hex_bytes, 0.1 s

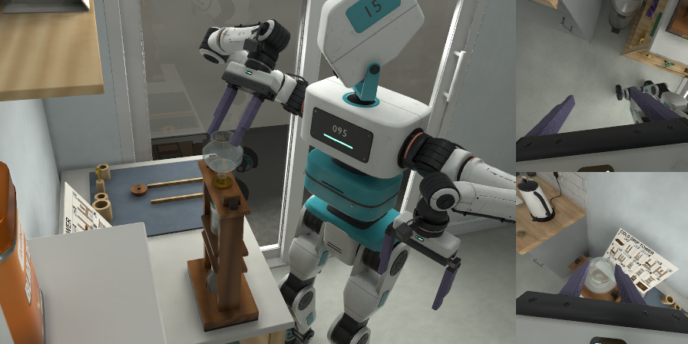R -50 525 956, -41 74 -53, -80 0 60, 57. L 382 775 755, 0 100 0, -69 0 72, 128. Base. Camera 1042, 3 54 84, 100 -5 0

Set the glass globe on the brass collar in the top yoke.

7C27FD8438008008009CA800800800800800800000800800800
